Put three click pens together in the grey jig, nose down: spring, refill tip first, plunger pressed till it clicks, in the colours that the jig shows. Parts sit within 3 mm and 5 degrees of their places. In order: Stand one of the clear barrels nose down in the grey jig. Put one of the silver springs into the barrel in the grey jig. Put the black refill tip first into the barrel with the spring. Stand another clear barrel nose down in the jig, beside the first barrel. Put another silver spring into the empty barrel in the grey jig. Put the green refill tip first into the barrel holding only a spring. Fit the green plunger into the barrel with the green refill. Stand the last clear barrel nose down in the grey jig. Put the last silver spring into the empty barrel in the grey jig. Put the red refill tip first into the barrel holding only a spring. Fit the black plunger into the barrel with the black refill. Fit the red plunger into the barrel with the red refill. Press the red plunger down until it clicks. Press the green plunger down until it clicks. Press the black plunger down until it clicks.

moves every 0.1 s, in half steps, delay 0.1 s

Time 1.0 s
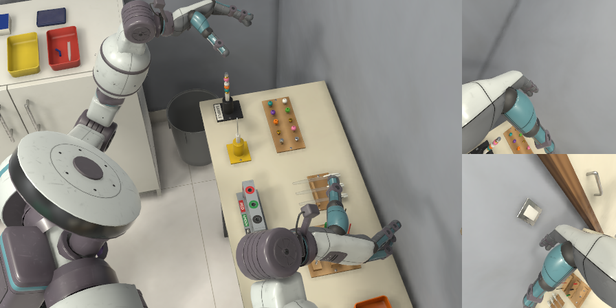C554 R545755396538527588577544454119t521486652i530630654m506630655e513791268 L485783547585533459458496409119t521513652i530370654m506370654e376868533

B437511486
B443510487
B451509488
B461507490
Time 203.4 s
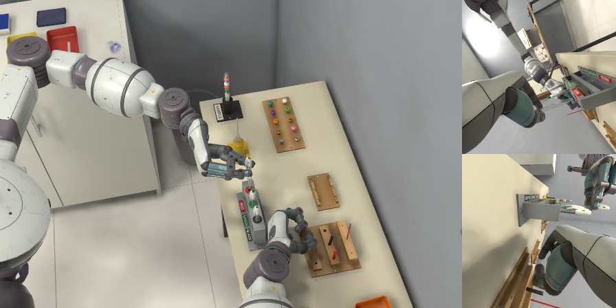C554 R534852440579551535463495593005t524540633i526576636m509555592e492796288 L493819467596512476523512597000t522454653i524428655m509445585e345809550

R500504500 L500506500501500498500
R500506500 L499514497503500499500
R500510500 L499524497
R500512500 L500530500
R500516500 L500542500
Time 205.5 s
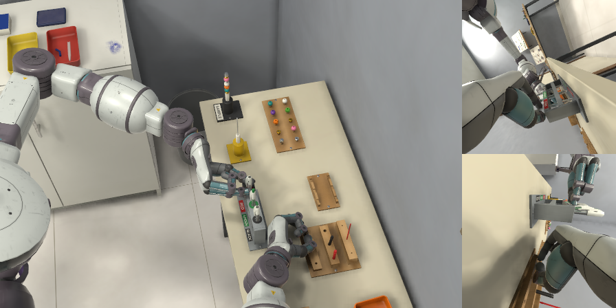C554 R534858440579551535463495593000t524546633i527570636m509555592e492801288 L493839466596512476523511597000t522456654i524427655m509445585e345818549

Rt500504500i500496500 Lt500505500i499495500
Rt500504500 Lt500505500m500500503
Rt500500499i500498499
Rt501502498i501496498m500500499 Lm500499504
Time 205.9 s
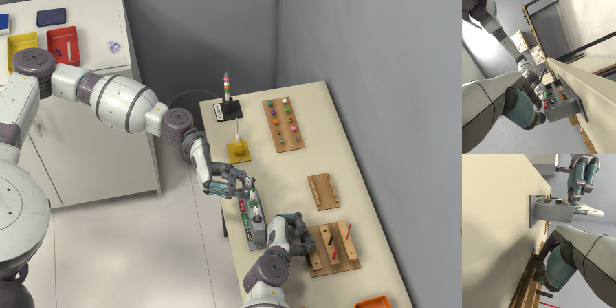C554 R534857440579551535463495593000t524549634i527567637m509555592e492801288 L493839466596512476523511597006t521460654i523423655m509446587e345818549

Rt501504497i501494496m500499496 Lm500500503
Rt500504498i501495497 Lm500500503
Rm500500496 L495500502m500500502
Ri501494497m500500496 L486498504m500500502
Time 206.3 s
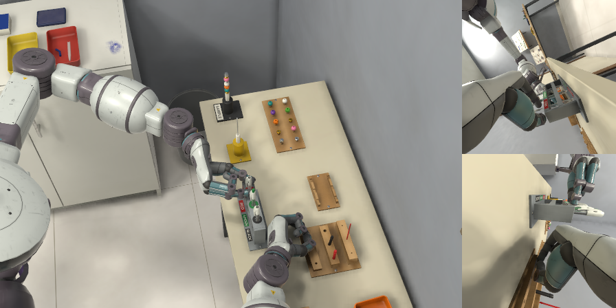C554 R534858440579551535463495593000t524548633i528566636m509554589e492801288 L493839466596512476523511597007t521461653i523422655m509445591e345818549

Rt501505498m500500496 L476494507m500500502
Rt501505497m500500496 L468486510500498500500
R500498500m500500496 L471474512499496502500
R503490499m500500496 L481458510500492504500
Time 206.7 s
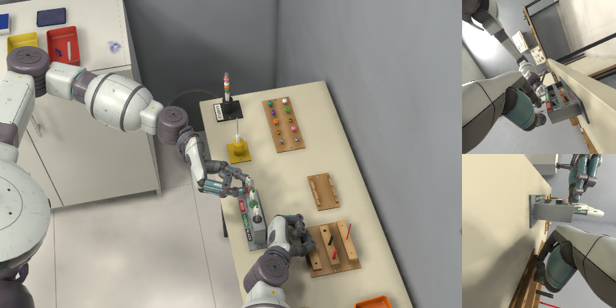C554 R534858440579551535463495593000t524548633i528566636m509554584e492801288 L488838468596512477522511597007t521461653i523422655m509445593e338815549

R503480499t501504498i501495497m500500496 L492440514499488506500
R501472498t501502499i501497498m500501498 L497418519498484508500
R498460499502502496500t500502499m500501500 L513410523494480508500
R494444499506504492500m500500502 L543418525486478504500
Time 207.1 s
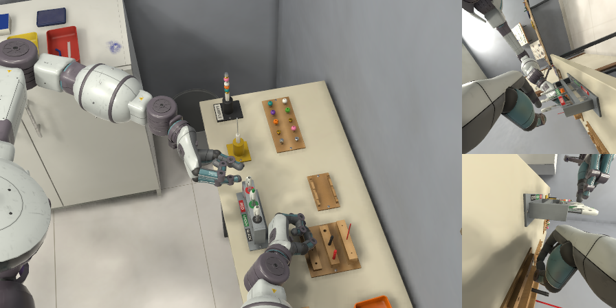C554 R535854440579551535463495593000t524548633i528566636m509555580e492798288 L486827471597516484514513598007t521461654i523422655m509445593e335809550

R488426501510506490500m500500503 L574438524480478499500
R486410501512506486500 L596456524476478494500
R476404512516508483500e498506492 L603466523476478489500
R460410524519510481500m500500501 L604472522474478489500
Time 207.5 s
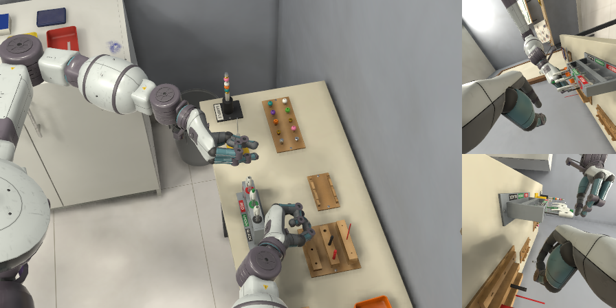C554 R533840440583543535465492593000t524548633i528565635m509555582e491798285 L499813476599516497499525597007t521461654i523422655m509445593e343809550

R441426539520510479500t500503499i500497499 L598474521476480489500
R429446553519510478500m500500499 L587478519480482491500
R419464563519510478500t501503499e521562579 L568482516484484491500
R413478569519510478500e520568597 L544488510489488494500
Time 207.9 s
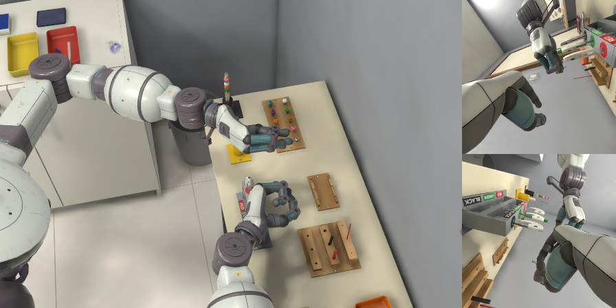C554 R521822448591525533471483594000t524549633i528565635m509555583e494808295 L520806481599510509488542590007t521461654i523422655m509445593e362826545

R414482567520510479500m500500501e516568602 L524494506493494496500
R420486564518508480500e510564603
R430492553516508483500e504556593
R443504542512506486500m500500501e500552577
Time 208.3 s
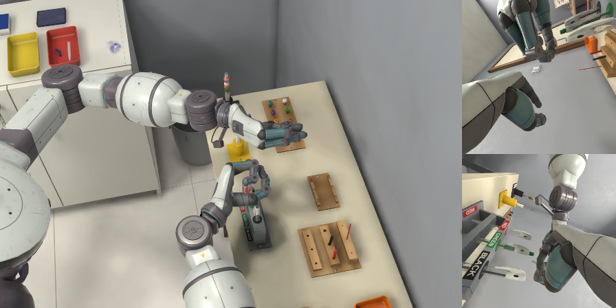C554 R506818459595511530474476593000t524549633i528564635m509555583e496817310 L525804483599508512486546588007t521461654i523422655m509445593e365830544

R459512526510504490500e495544552
R474520511506504492500e495534527
R487518502e494524511
R494512499m500500499e496512503
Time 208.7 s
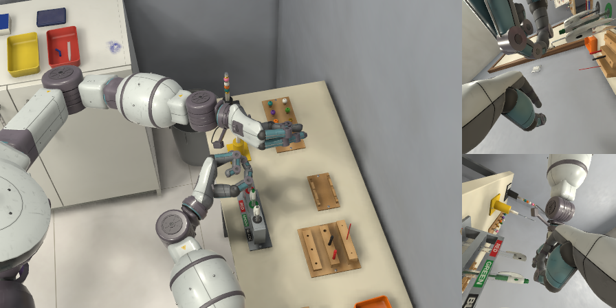C554 R497820465597502526476471593000t524549633i528564635m509555584e495827321 L525804483599508512486546588007t521461654i523422655m509445593e365830543

hold
R500500500
Rm500500501
hold
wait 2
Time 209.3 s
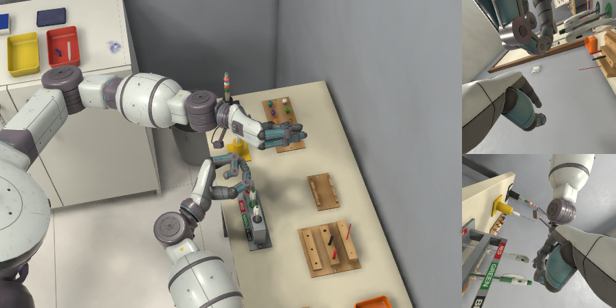C554 R497821465597501526475471593000t524549633i528564635m509555584e495827321 L525805483599508512486546588007t521461654i523422655m509445593e365830543

R500502500498500499500
R502502501496500500500
R502504501493500501500
R500506500492500502500
R500510500
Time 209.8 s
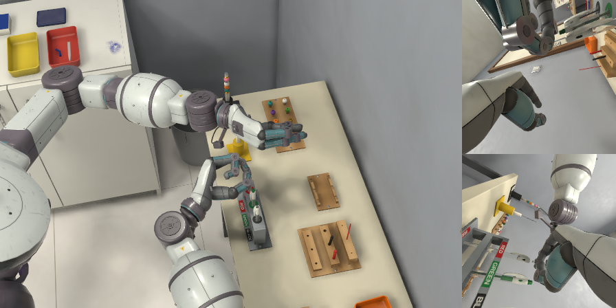C554 R497822465597502526475475594000t524549633i528564635m509555584e495826321 L525805483599508512486546588007t521461654i523422655m509445593e365830543

R500512500
R500514500
R500514500
R500512500
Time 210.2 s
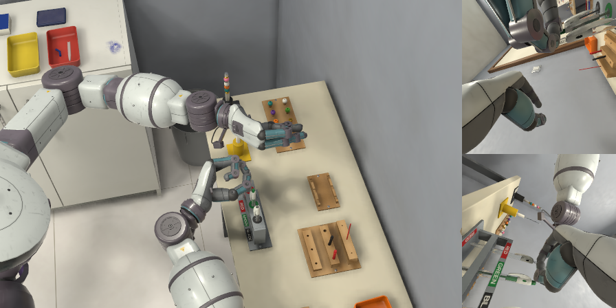C554 R497824465597503526476476594000t524549633i528564635m509555584e495827321 L525805483599508512486546588007t521461654i523422655m509445593e365830543

R500508500
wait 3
Rt501502499i500498499
R498500499m500500501
hold
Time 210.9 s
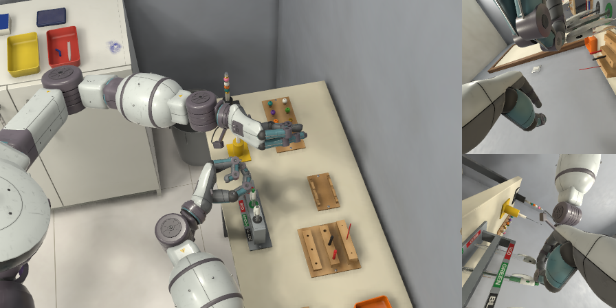C554 R497825465597503526476476594000t524549633i528564635m509555584e495828321 L525804483599508512486546588007t521461654i523422655m509445593e365830543

hold
Ri500499499m500500501
Rt501501499m500500502
Rt501501500
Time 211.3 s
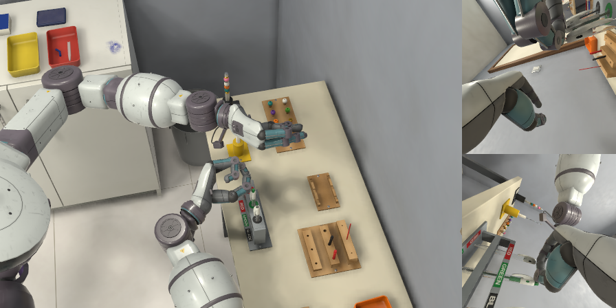C554 R497825465597503526476476594000t524549633i528565635m509555586e495828321 L525805483599508512486546588007t521461654i523422655m509445593e365830543

Ri500499500m500500502
L500502500
Rt500500499i500499500m500499500 L501508503500498500500
Ri500500499m500500499 L500516504501496503500
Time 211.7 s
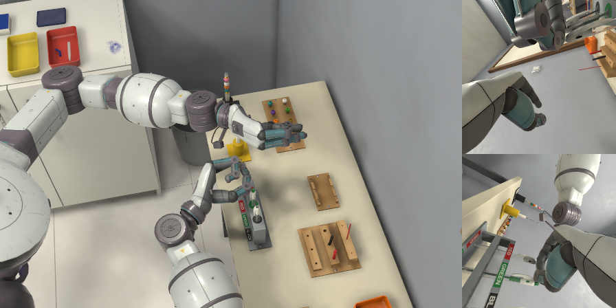C554 R497825465597503526476476594000t524548633i528565636m509555587e495828321 L525805483599508513485546588007t521461654i523422655m509445593e365831543

Rt500499500i500501500 L499528511500494504500
Rt500499500i500502500 L498540517499490506500
Rt500495500i499506500m500500503 L496554520498488508500
Rt500492501i499509500m500500505 L496556520497488510500
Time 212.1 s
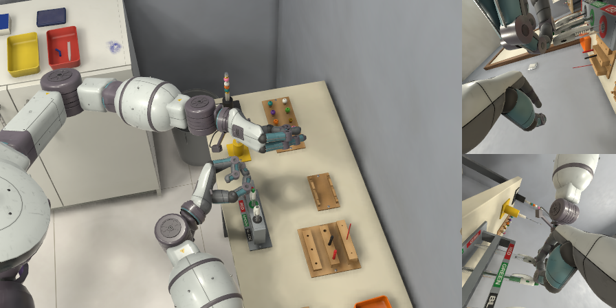C554 R497825465597503526476476594000t524547633i528566636m509555586e495828321 L525812485598511517479546586007t521461654i523422655m509445593e363833543

R500490500t500493500i499508500 L498558521497488510500
R503480499t500497500e506478501 L498556521499486511500
R512468495497500501500m499500502 L499558520499486511500
R524464490495502502500i500501500 L497556519497488510500e490528490
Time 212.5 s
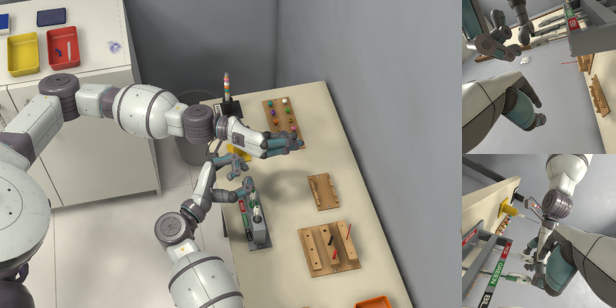C554 R498822465597503526476476594004t524540633i527575635m509555592e496824321 L524825491594519527467545583007t521461654i523422655m509445593e360837542

R540476481495502502500 L497556519497488510500e490530490
R556490471494502503500 L497550519498488508500e490522493
R574502460491502504500 L500536513499492506500e494514494
R586500453491502504500 L499522506498494504500e497512494
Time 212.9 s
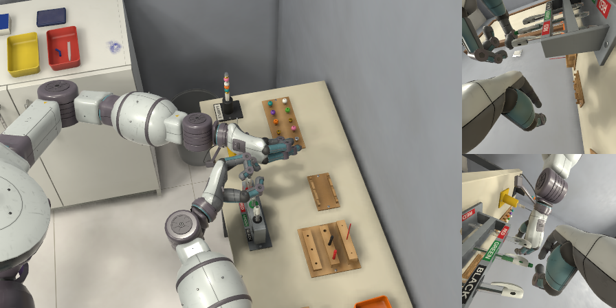C554 R508819459597506524478480595004t524540633i527576635m508555593e496818313 L523835495591525533459544580007t521461654i523422655m509445593e358842540

R591502449491502504500 L496508500498492499500
R593504450489504503500 L488498496496488495500
R593504450488504505500e491462441 L477488492492478489500e489572465
R594502451488502505500e490460447 L465480488488466484500
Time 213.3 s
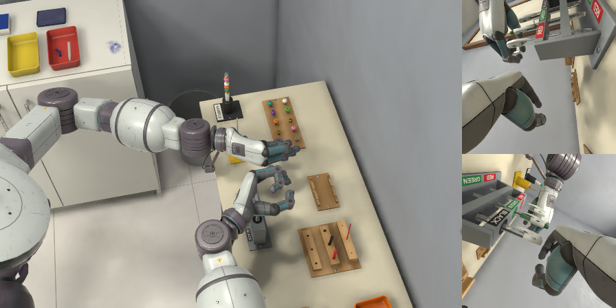C554 R527820449597511521480487597004t524540633i527576635m508555593e494811299 L521835495588524540453548574007t521461654i523422655m509445593e356850536

R593502450490502506500e489460449 L457478484481458476500
R593504450490504506500e490464456 L455476483477456472500
R592508452488504505500e490466463 L460484485473462470500
R587516456488504505500e492472473 L467488489475470471500
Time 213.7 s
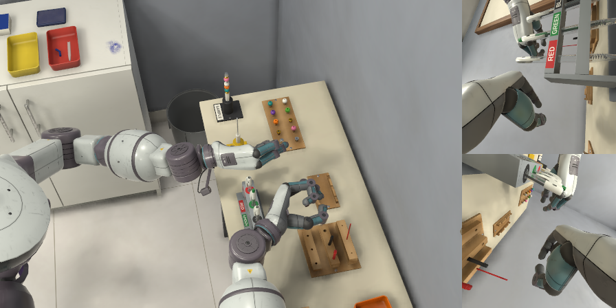C554 R544820440597515518482493598004t524540633i527576635m508555593e493805292 L513831493580518558446564554007t521461654i523422655m509445593e355871522

R572528471491502504500e496486486 L478494490481478476500
R553540485494502503500e500502500 L486496492489486483500
R531540496495502502500
R516528500
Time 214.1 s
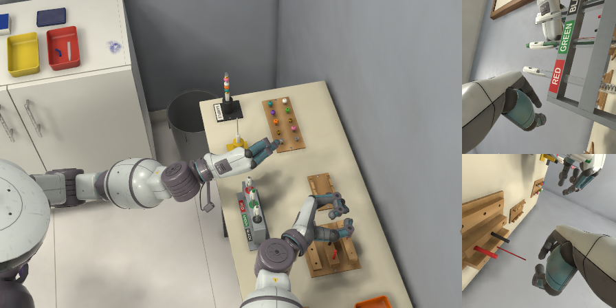C554 R558828434597518516484499599004t524540633i527576635m508555593e492803289 L508830491574515565450578539007t521461654i523422655m509445593e356893499

R504514502
hold
hold
hold
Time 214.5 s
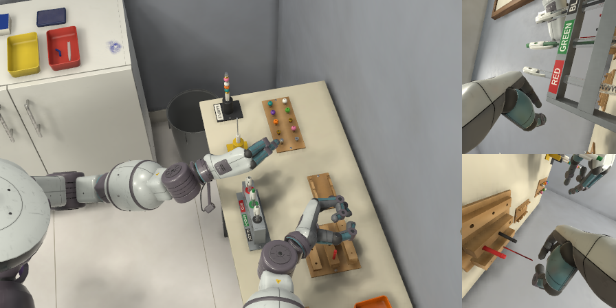C554 R559829434597518515485499599004t524540633i527576635m508555593e492804289 L508830491574514565451578539007t521461654i523422655m509445593e357893498

hold
R500500500
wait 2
R500504500
R500510500
R500518500
R501522498
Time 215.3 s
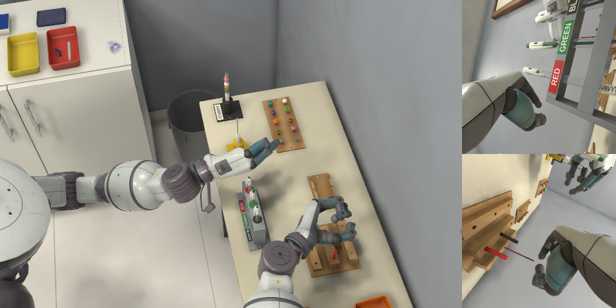C554 R559831434597518515485499599004t524540633i527576635m508555593e492805289 L508830491574514565451578539007t521461654i523422655m509445593e357893498

R501520498
R500516500
R500508500
R500502500499500502500
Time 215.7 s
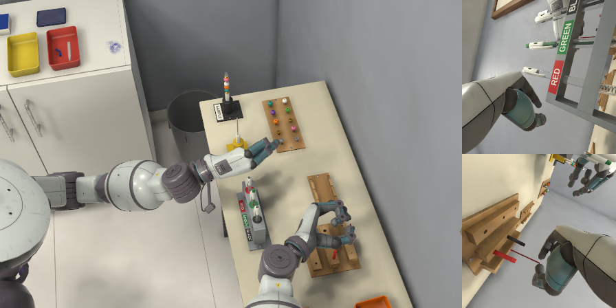C554 R559835434597518515485499599004t524540633i527576635m508555593e492808289 L509830491574514565451578539007t521461654i523422655m509445593e357893498

hold
hold
Rt500502500i500498500
Rt500505500i500495500
hold
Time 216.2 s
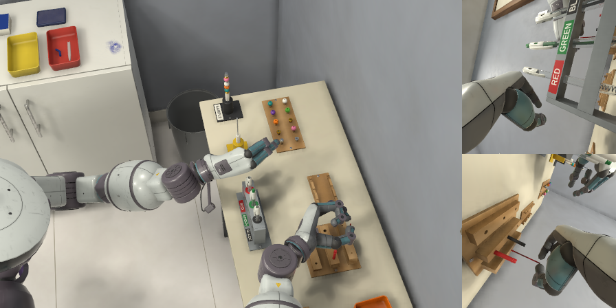C554 R559835434597519515485499599004t524541633i527575635m508555593e492807289 L508829491574514565451578539007t521461654i523422655m509445593e357893498

Rt500504500i501495500
Rt500503500i501495500
Rt500503500i501495500
Rt500503500i500496500
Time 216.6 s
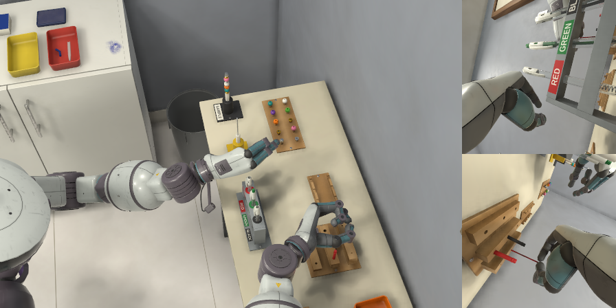C554 R559834434597519515485499599000t524546633i528569636m508555593e492807289 L508830491574514565451578539007t521461654i523422655m509445593e357893498

Rt500504500
Rt500501500i500499500
Rt500502499i500497499m500500499 L502502501501502503500
Rt501503498i501495497m501500496 L505502503505504507500
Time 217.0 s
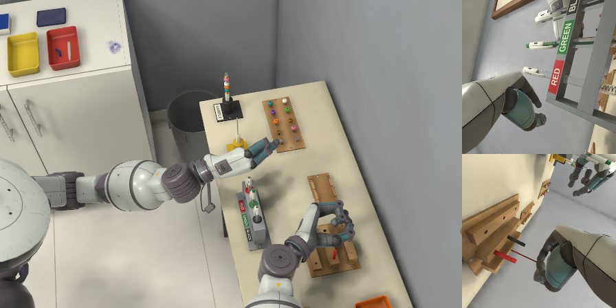C554 R559834434597519515485499599000t524549633i528566636m508555593e492807289 L509830491574515565451578539007t521461654i523422655m509445593e357892499

Rt501505497i501494496 L511502508513510514500
Ri501495497m500500496 L519504510517514518500
R499494502m500500496 L525510509520520522500
R499484502m500500496 L532516504521526525500
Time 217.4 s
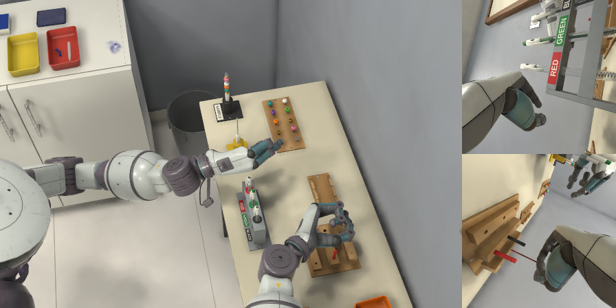C554 R559834434597519515485499599000t524549633i528565635m509555588e492807289 L511830492577516562447570547007t521461654i523422655m509445593e356884509

R500468500m500500496 L536520497521532525500
R500454500e503464499 L540524490517536523500
R500438500m500500496e503452499 L539524487514536521500
R500424500500498500500e501444494 L536522488511532517500
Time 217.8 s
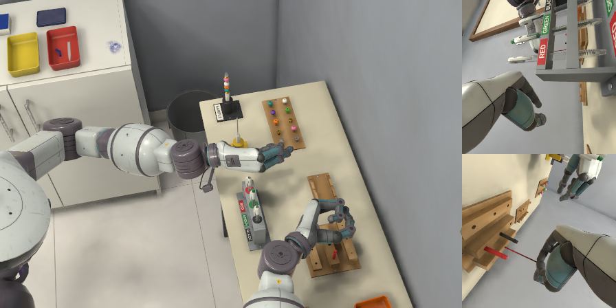C554 R559827434597519515485499599000t524549633i528565635m509555583e492801289 L520835490586521547450552569007t521461654i523422655m509445593e359858532

R497408501m500500497e500436496 L527516492507524513500
R494398503500498500500m500501498e498430495 L516512495504516509500
R475398514500498500500e499432502 L506504497
R450414525500498500500e502444510 L501502498
